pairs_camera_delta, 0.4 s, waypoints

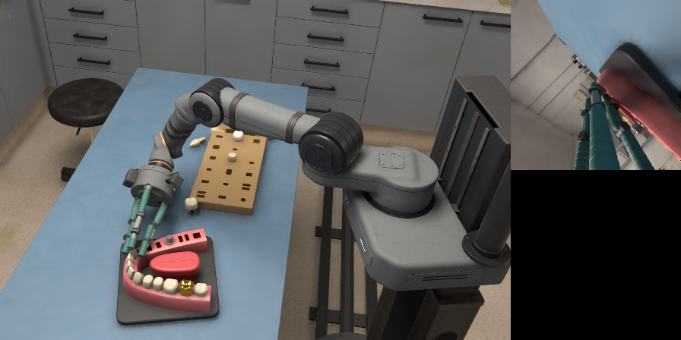R -273 175 1239, -17 80 -57, -3 58 82, 28. Base. Camera 1869, 5 -77 -64

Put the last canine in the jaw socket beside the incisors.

position x=+2 y=-10 z=+6 rotation rx=+0.3 ry=+0.3 rz=-0.4
